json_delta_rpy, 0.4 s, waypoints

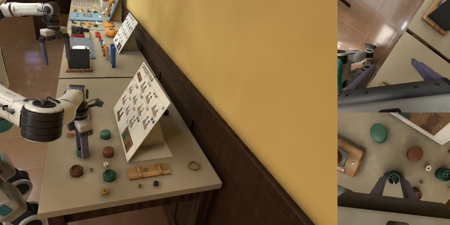R 322 -289 15, 0 0 -100, 0 -100 0, 46. L 420 300 183, 0 0 -100, 93 37 0, 128. Base. Camera 74 -1070 693, 56 65 -51, 79 -60 11

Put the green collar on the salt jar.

{"right": {"position": {"x": 1.7, "y": 2.7, "z": 5.1}, "rotation": {"roll": 0.0, "pitch": 0.0, "yaw": 0.5}, "grip": 0.29}, "base": {"forward": 0.1, "left": 0.0, "turn_left": 0.0}}
